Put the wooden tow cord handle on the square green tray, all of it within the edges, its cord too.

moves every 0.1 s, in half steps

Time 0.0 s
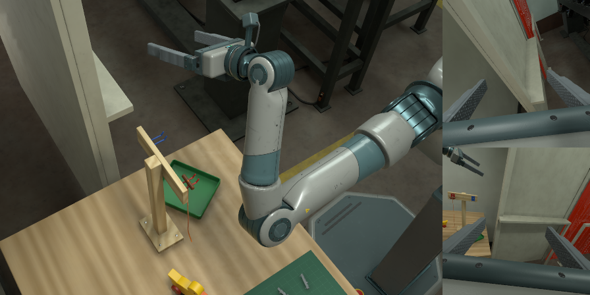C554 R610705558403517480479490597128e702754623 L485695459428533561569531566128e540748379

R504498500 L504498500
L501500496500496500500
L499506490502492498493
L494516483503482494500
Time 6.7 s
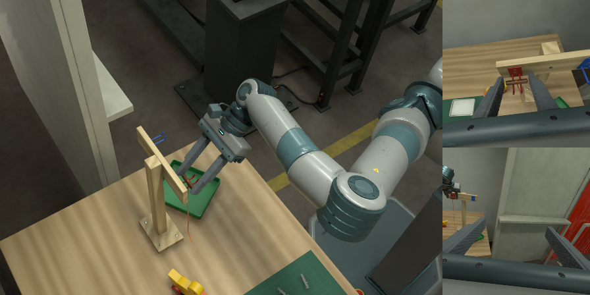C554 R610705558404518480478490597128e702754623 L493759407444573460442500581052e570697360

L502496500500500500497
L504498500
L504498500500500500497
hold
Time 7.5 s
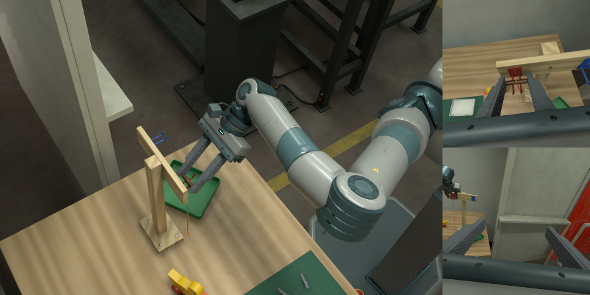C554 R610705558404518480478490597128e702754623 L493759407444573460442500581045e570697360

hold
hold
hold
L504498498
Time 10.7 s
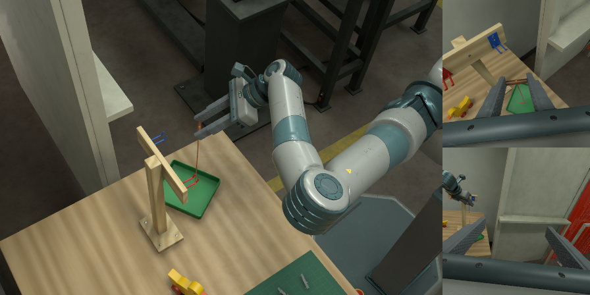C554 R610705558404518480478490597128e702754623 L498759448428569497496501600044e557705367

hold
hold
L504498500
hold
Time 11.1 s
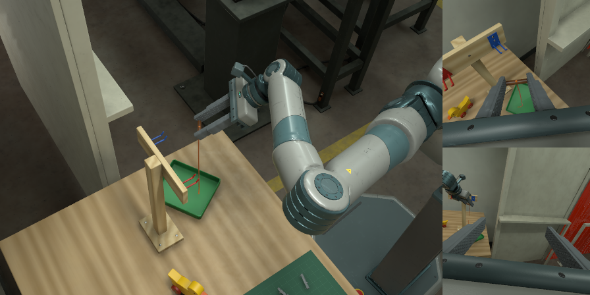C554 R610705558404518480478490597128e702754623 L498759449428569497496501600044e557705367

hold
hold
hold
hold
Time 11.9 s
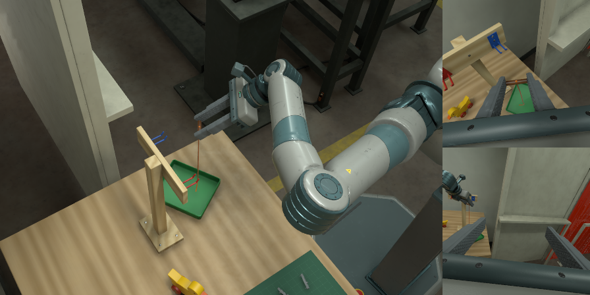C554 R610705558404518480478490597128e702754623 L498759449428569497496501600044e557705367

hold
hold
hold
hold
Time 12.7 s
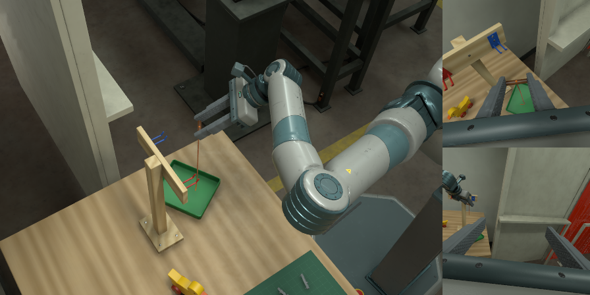C554 R610705558404518480478490597128e702754623 L498759449428569497496501600044e557705367

hold
hold
hold
L504508500502502500500
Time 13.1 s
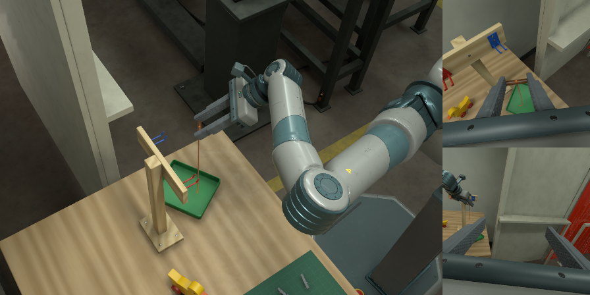C554 R610705558404518480478490597128e702754623 L498759449428569497496501600044e557705367

L504520501
L504540503
L505558509
L503574528
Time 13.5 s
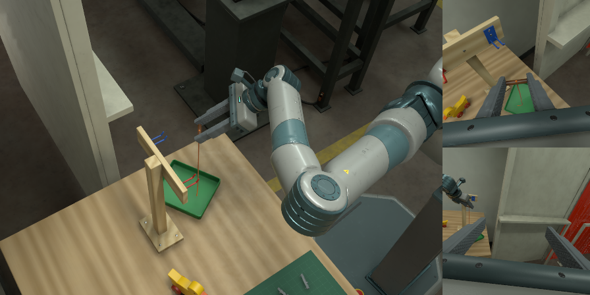C554 R610705558404518480478490597128e702754623 L499765449428570498497500600044e555707367

L498580547
L483580559500500498500
L465578561
L450576549
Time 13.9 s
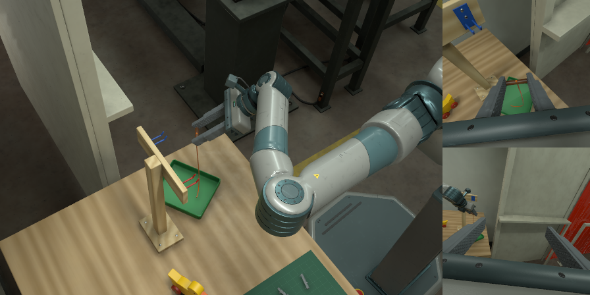C554 R610705558404518480479490597128e702754623 L496779458429570498497500600044e543726375

L437574532502500500500
L431572509502500500500
L432572488
L439572465500500500500
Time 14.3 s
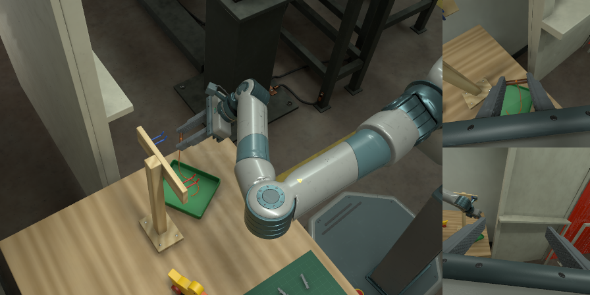C554 R610705558404518480478490597128e702754623 L484792461430571498496499600044e540736378

L449572448500500498500
L467574432
L488572423
L515572424
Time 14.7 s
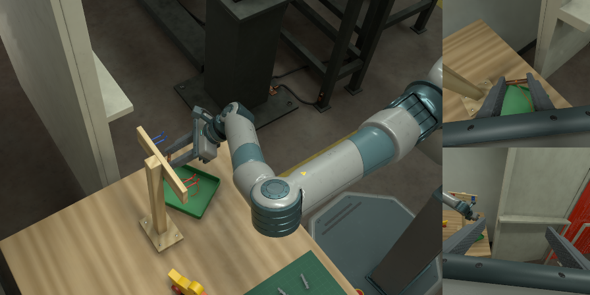C554 R610705558404518480478490597128e702754623 L477806451430572498496500600044e542727376

L536572431500500498500
L556574447
L568574461500500496500
L573572485
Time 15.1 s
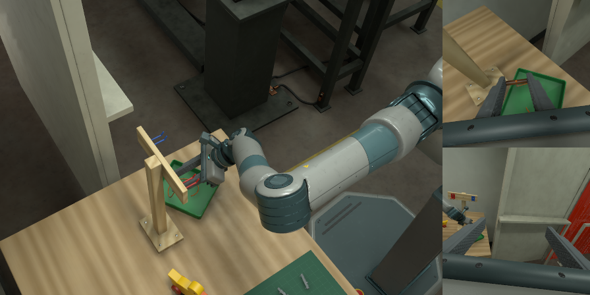C554 R610705558404518480478490597128e702754623 L484819442431572498497500600044e544721374

L571570503
L558562525
L541556537
L520550544
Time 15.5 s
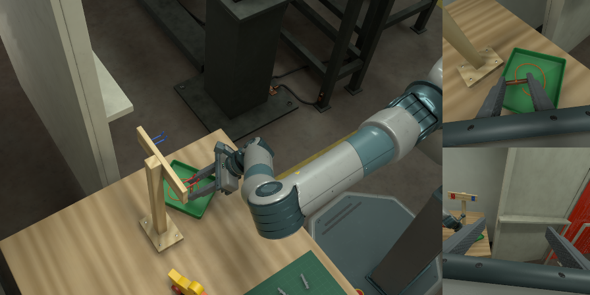C554 R610705558404518480478490597128e702754623 L494830444432573498497500600044e542732376

L503546544
L489538538
L481532529
L478526517
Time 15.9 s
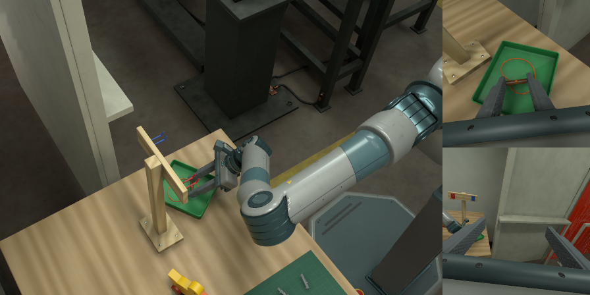C554 R610705558404518480478490597128e702754623 L493838451432573498496500600044e540746379

L483520510
hold
hold
L500498500
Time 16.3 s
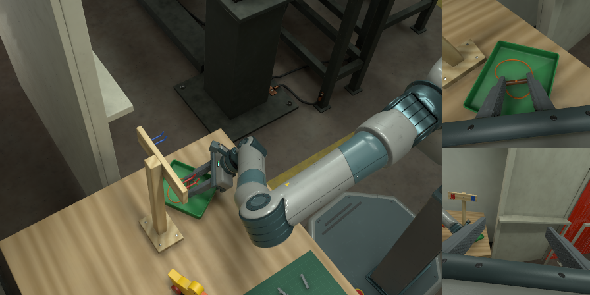C554 R610705558404518480478490597128e702754623 L491841452432573498497500600044e540749380

hold
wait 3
L504496500500500500518
hold
hold
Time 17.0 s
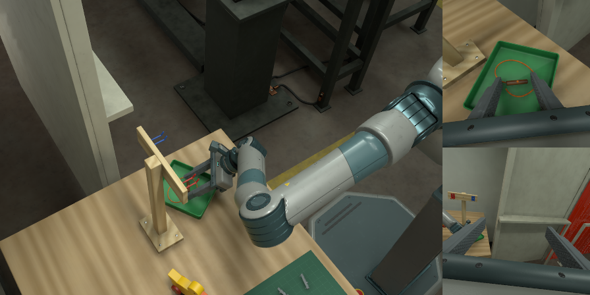C554 R610705558404518480478490597128e702754623 L490841452432573498497500600061e540749380

L502498500
L502496500
L504484500
L506466499500500500507
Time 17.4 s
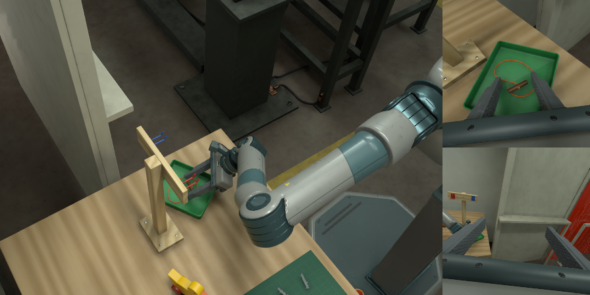C554 R610705558404518480478490597128e702754623 L491840452432573498497500600062e540749380

L514438498
L522414499500500502531
L536396500
L548392500500500500529
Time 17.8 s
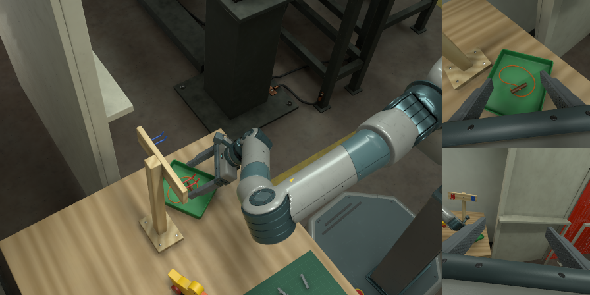C554 R610705558404518480478490597128e702754623 L494828452431573498497500600100e540740378

L557396501
L557404501
L548424500
L536444500
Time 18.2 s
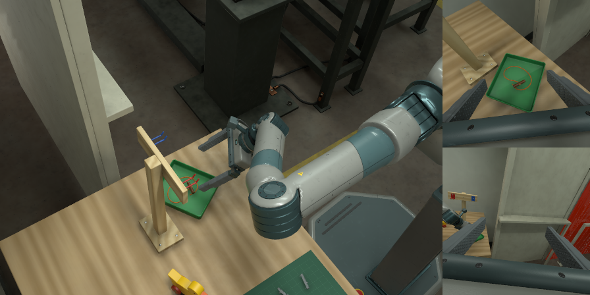C554 R610705558404517480478490597128e702754623 L503811452432573498497499600128e542729376

L522468499
hold
hold
hold
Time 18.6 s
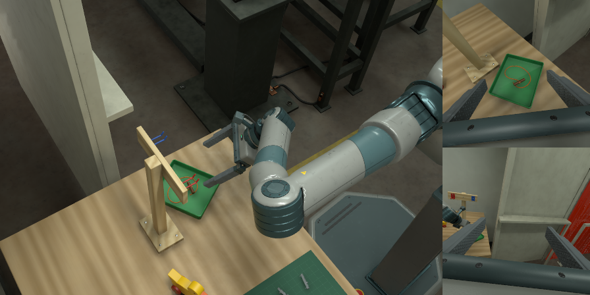C554 R610705558404518480478490597128e702754623 L505808452432573498497500600128e543728375

hold
hold
hold
hold
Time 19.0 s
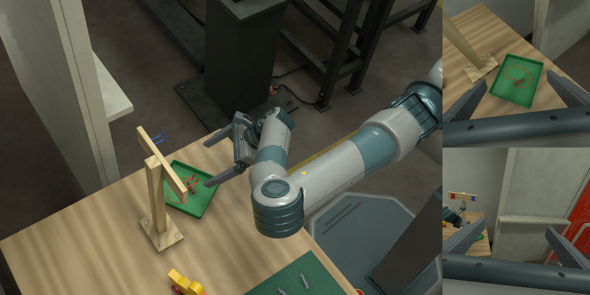C554 R610705558404518480478490597128e702754623 L505808452432573498497500600128e543728375

hold
hold
hold
hold
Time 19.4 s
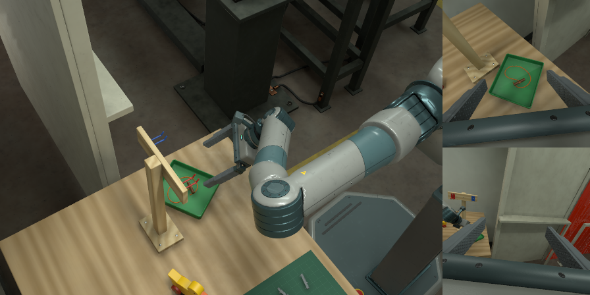C554 R610705558404518480478490597128e702754623 L505808452432573498497500600128e543728375

done
